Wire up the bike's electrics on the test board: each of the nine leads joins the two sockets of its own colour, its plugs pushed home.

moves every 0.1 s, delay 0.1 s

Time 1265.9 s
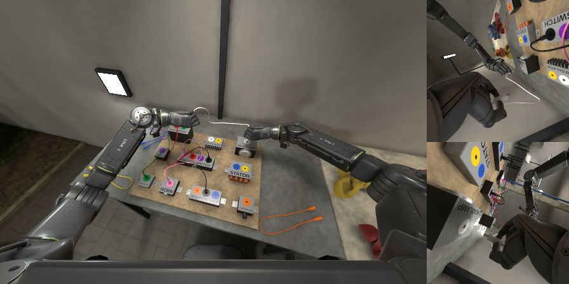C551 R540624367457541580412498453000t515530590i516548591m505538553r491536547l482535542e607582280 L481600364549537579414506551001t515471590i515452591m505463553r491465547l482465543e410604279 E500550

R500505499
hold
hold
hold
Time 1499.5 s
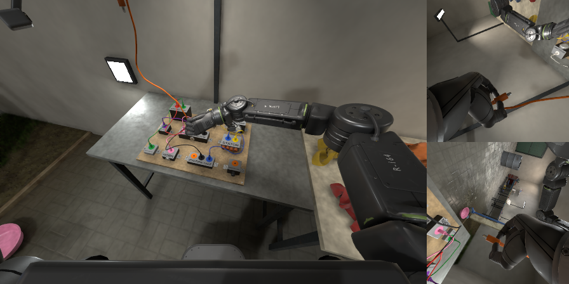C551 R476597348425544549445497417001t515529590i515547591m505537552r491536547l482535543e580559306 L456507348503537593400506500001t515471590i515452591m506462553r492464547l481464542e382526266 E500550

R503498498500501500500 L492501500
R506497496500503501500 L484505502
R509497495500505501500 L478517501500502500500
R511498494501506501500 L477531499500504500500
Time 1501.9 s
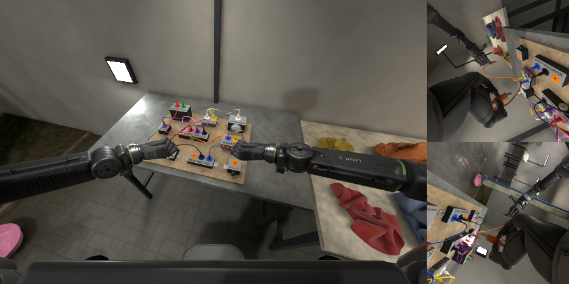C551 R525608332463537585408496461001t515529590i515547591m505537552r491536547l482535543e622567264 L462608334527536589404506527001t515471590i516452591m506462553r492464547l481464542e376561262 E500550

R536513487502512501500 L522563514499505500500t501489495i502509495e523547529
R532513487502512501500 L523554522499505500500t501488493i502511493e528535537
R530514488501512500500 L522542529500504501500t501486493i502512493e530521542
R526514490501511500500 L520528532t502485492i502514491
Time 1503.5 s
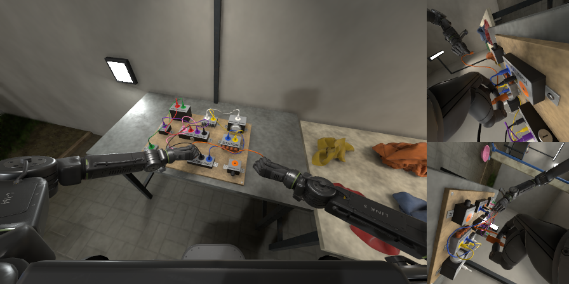C551 R546620325489534594401496490001t515529590i515547591m505537552r491536547l482535543e624581237 L477637353534537587406506534001t515471590i517452592m506462553r492464547l481464542e394577285 E500550

hold
R499499499 L499499499
hold
hold
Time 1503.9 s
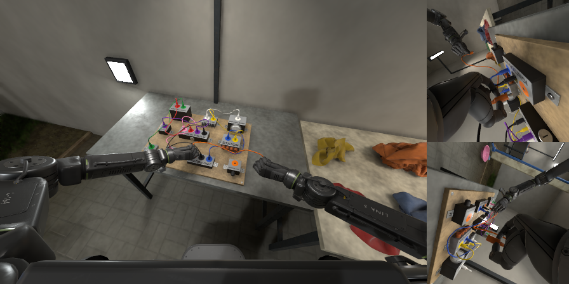C551 R546620325489534594401496490001t515529590i515547591m505537552r491536547l482535543e624581237 L477637353534537587406506534001t515471590i517452592m506462553r492464547l481464542e394577285 E500550

hold
L499503500501503496500
L499507500501505493500
L498512500501507490500
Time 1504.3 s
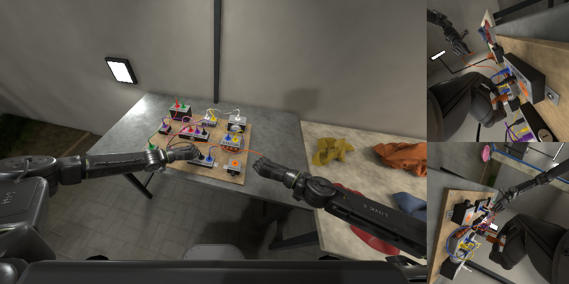C551 R546620325489534594401496490001t515529590i515547591m505537552r491536547l482535543e624581237 L477637354537535586407509536001t515471590i517452592m506462553r492464547l481464542e395577286 E500550

L498513499500508489500
L499511498500506492500
L499508498
hold
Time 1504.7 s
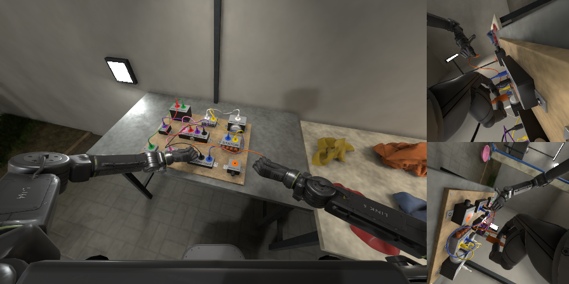C551 R546620325489534594401496490001t515529590i515547591m505537552r491536547l482535543e624581237 L477641353546531583411518543001t515471590i517452592m506462553r492464547l481464542e398579288 E500550

hold
hold
L500500499
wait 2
L500500499
L500501499
L500503499
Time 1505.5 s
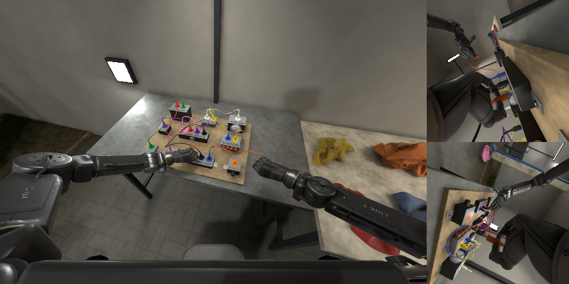C551 R546620325489534594401496490001t515529590i515547591m505537552r491536547l482535543e624581237 L477642353547531583412518543001t515471590i517452592m506462553r492464547l481464542e399579289 E500550

L500504499
L500505499
L499505499
L499506499t501491496i500509495
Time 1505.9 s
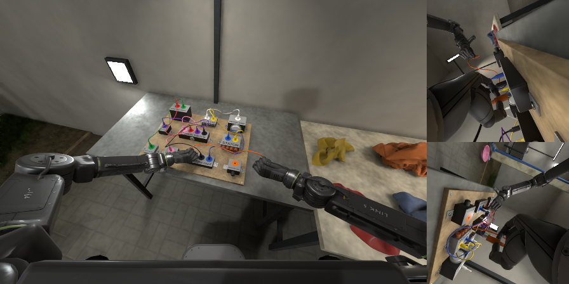C551 R546620325489534594401496490001t515529590i515547591m505537552r491536547l482535543e624581237 L477643353547531583412518543001t514471590i517452592m506462553r492464547l481464542e400580289 E500550

L499506499t502490495i501511494
Lt503488494i502512493
L500504499t504487493i503513492
Lt504485493i503515491
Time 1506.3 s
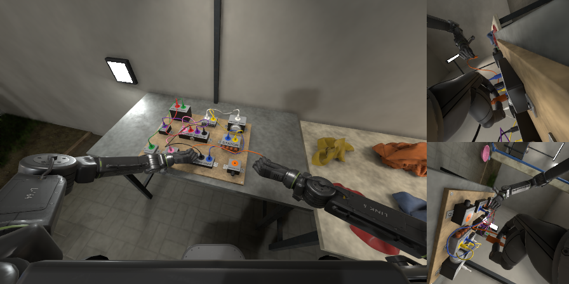C551 R546620325489534594401496490001t515529590i515547591m505537552r491536547l482535543e624581238 L477644354547531583412518543001t513470590i515452592m506462553r492464547l481464542e400581289 E500550

Lt504484491i503516489
hold
Li503516490
Lt506478486i504521484
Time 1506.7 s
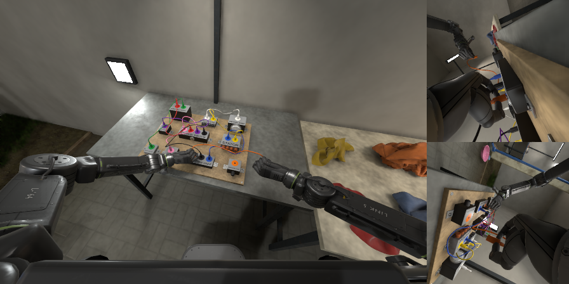C551 R546620325489534594401496490001t515529590i515547591m505537552r491536547l482535543e624581238 L477644354547531583412518543000t512470589i516452591m506462553r492464547l481464542e400581289 E500550

L499503499t507476483i505523481
L498504499
L498506499i506523481
L498508499
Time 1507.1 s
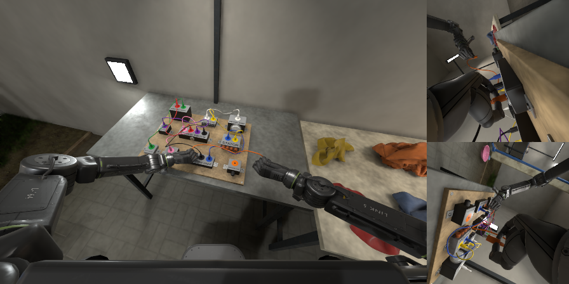C551 R546620325489534594401496490001t515529590i515547591m505537552r491536547l482535543e624581238 L477644354547531583412518543000t512469589i515452591m506462553r492464547l481464542e400581289 E500550

L498509499
L497509500
hold
hold
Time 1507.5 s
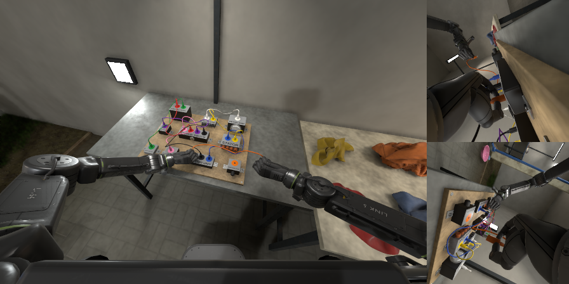C551 R546620326489534594401496490001t515529590i515547591m505537552r491536547l482535543e624581238 L477645354547530583412518543000t510469589i515452591m506462553r492464547l481464542e401582290 E500550

hold
L499504499t506482489i504519487
L500501499500500502500t502493497i501508497
L500497499498500507500t500501500i500501500
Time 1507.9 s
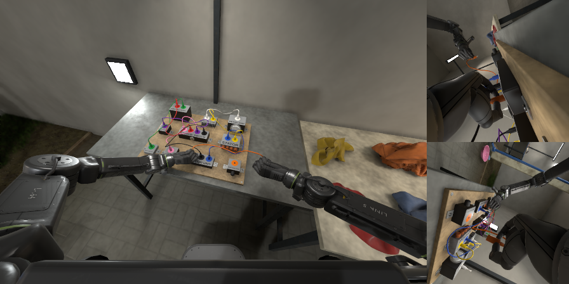C551 R546620326489534594401496490001t515529590i515547591m505537552r491536547l482535543e624581238 L477646354547531583412518543000t509469589i515451592m506462553r492464547l481464542e400582290 E500550

L500493500496500513500t501502500i500499500e495476507
L499488500495501518500t501502500i500499499e494468509
L500485499495501519500t501502499i500499499e495465509
L500487498496500514500t500503499i500498499
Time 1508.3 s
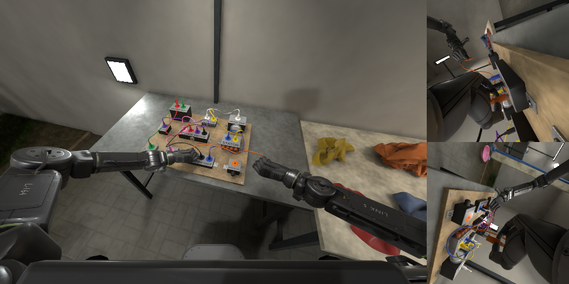C551 R546619325489534594401496490001t515529590i515547591m505537552r491536547l482535543e624581237 L477643353541542581410505543003t510472589i515449592m506462553r492464547l481464542e399573291 E500550

hold
L499497498499500503500t501501501i500498500m500500502r500500501l500500501
Lt503501501m500500505r500501503l500501503
L499500499t503500502m500502506r500502506l501502505
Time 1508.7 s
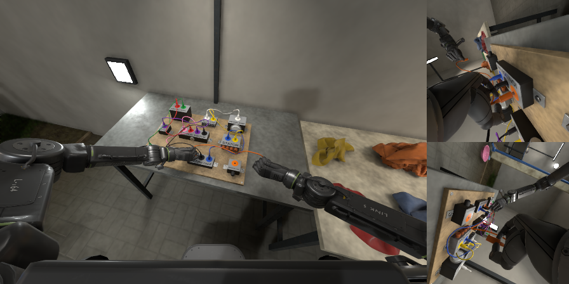C551 R546620325489534594401496490001t515529590i515547591m505537552r491536547l482535543e624581237 L477642353538547580410499543006t511474589i515447591m506463555r492464548l481465543e398570292 E500550

Lt503501501m500501506r500501504l501503504
L500499499t502496501i500504501m500500505r500501506l501502505
L500497499
Lt501496500i501505500
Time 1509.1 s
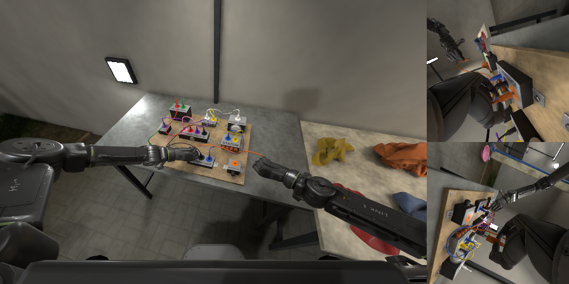C551 R546620325489534594401496490001t515529590i515547591m505537552r491536547l482535543e624581237 L477642353538547580410499543002t514472590i515450592m506463562r492466555l482468549e398570292 E500550

Lt500497500i501506500
Li501505500
Lt500501499i500502499
Lt501498498i501503497m500500499r500500499l500499499
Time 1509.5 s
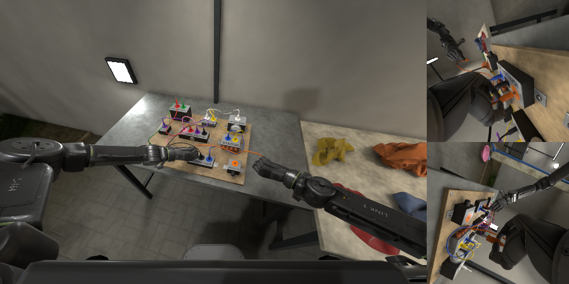C551 R546620325489534594401496490001t515529590i515547591m505537552r491536547l482535543e624581237 L477641353538547580410499543000t514471591i516453593m506463562r492466555l482468550e398570292 E500550

Lt501496497i501504496m500500497r500500497l501500498
Lt501494497i501505497
Lm500500497l501500498
Lm500500497r500500498l500500498
Lr500500498l500500498
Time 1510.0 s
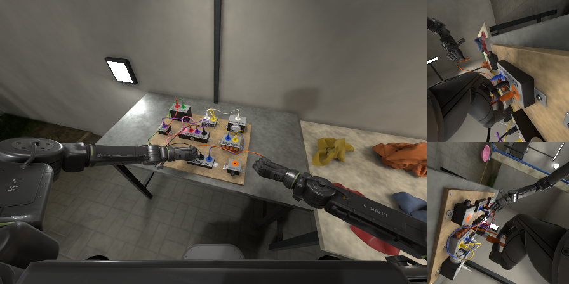C551 R546620325489534594401496490001t515529590i515547591m505537552r491536547l482535543e624581237 L477641353538547580410499543001t515471590i516452592m506463557r492466552l483467547e398570292 E500550

Lt501493497i501507496m500500497r500500498l500500498
L500500499t501488494i502512493r500500498
L500500498t502483490i503516489m500500498r500500498l500499498
L500501498m500500498
L500502498t503483490r500499498
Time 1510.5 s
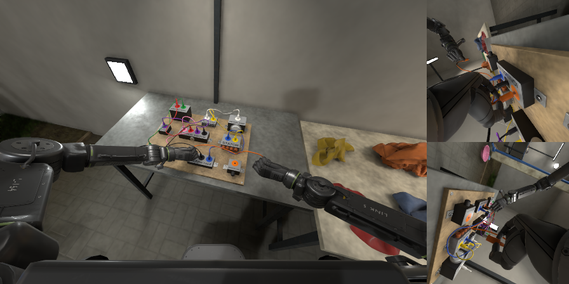C551 R546620325489534594401496490001t515529590i515547591m505537552r491536547l482535543e624581237 L477641353538547580410499543000t514471590i515453592m506463555r492466549l482467544e398570292 E500550

L499504499m500499498l500499499
L499506499i504517489
L498508499
L498510499r499499499l500499499
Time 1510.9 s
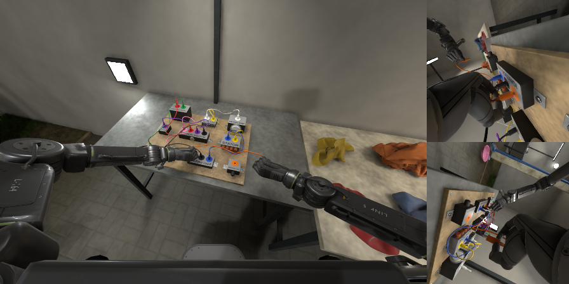C551 R546620325489534594401496490001t515529590i515547591m505537552r491536547l482535543e624581238 L477642353538546580410500543000t514468589i516455591m506462553r492465548l482466544e398571292 E500550

L496511500
L496513500
hold
R498500501 L496512501t504488494i503512494r500499499
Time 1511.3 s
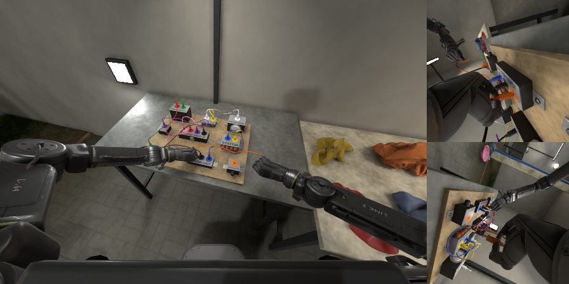C551 R546620326489533594401496490001t515529590i515547591m505537552r491536547l482535543e623581239 L477643354538546580410500543000t513466588i516457589m506462552r491465547l482465543e398571293 E500550

R498500502500500500500
hold
Lt505488493i503513492
hold
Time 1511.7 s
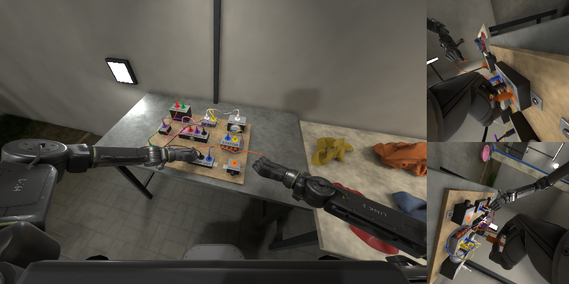C551 R546620326489533594401495490001t515529590i515547591m505537552r491536547l482535543e623581238 L476644354538547580410500543000t511465588i516457590m506462551r491464547l482465543e399572293 E500550

Lt505487492i503514491
hold
L497504498t505489493i502512492m500501503r500500501l500500501
L499503499t504497497i501503497m500501505r500500503l500500502
L500501499t503506501i499493500m500501510r500502507l501502505
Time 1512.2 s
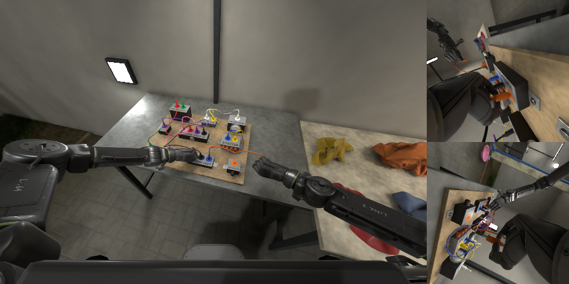C551 R546620326489533594401495490001t515529590i515547591m505537552r491536547l482535543e623581238 L476644354538547580410500543000t511465589i516458590m506462550r492464547l482465543e399572293 E500550

L499498499t503510502i498489501m500501508r500501504l501502506
L499496499t503511502i498489502m500500508l500501503
L499493499t503508501i499492501m499499509r500500502l500500501
L500493499t501503500i500498500m499499508l500500501
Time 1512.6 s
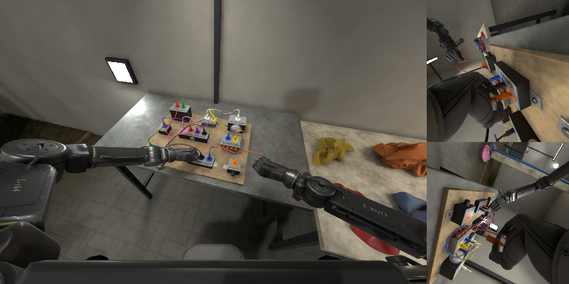C551 R546620325489534594401496490001t515529590i515547591m505537552r491536547l482535543e624581238 L477643353538547580410500543007t514475591i515447592m506464559r492465552l482467548e399571292 E500550

Lt500499500m500500503
L499497498i500502500r500500502
Lm500500498l500500501
Lm500500499
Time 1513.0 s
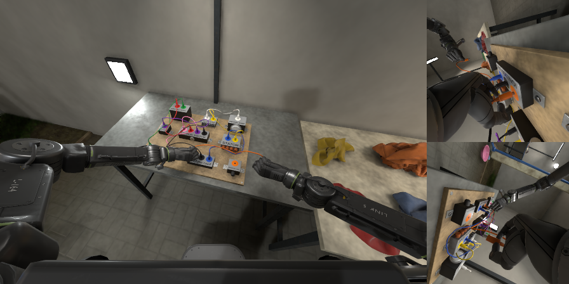C551 R546620325489533594401496490001t515529590i515547591m505537552r491536547l482535543e624581237 L477642353538547580410499543007t515475591i515446592m505463563r492466555l482467549e398570291 E500550

Lr500501501
L500499499t500499500i500503500
L500498497t500496500i501505500
L499498496
L499498496i501505500
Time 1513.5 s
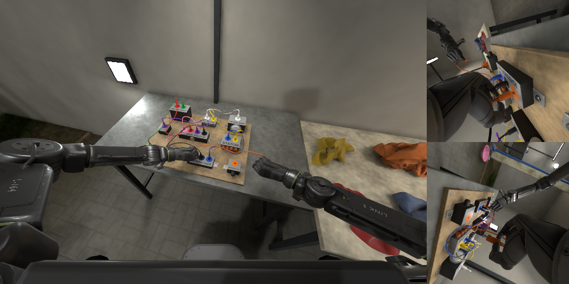C551 R546620325489534594401496490001t515529590i515547591m505537552r491536547l482535543e624581237 L477641353538547580410499543003t515473591i515450592m505463562r492466556l482467550e397570291 E500550

Lt499497500i500505500
L500500498i500505500
Lt500500499i500501499
Lt501498497i501503497m500500499r500500498l500500499
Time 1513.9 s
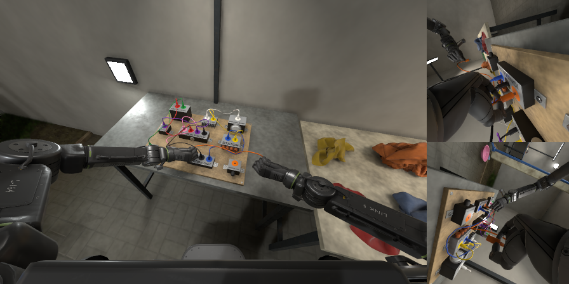C551 R546620325489534594401496490001t515529590i515547591m505537552r491536547l482535543e624581237 L476641352538547580410499543000t514471592i515453593m505463562r492466556l482467550e397570291 E500550

L500500500t501495496i501505496m500500497l501500498
L501500501t501495497r500500497
L501500502t501494498m500500497l501500498
Lm500500497r500500498l500500498
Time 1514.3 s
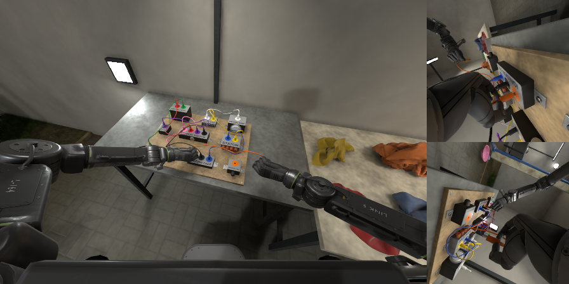C551 R546620325489533594401496490001t515529590i515547591m505537552r491536547l482535543e624581237 L477641352538547580410499543001t515472590i515453592m505463560r492466553l482467548e398570291 E500550

Lr500500498l500500498
Lm500500497r500500498l500500498
hold
Lm500500497r500500498l500499498
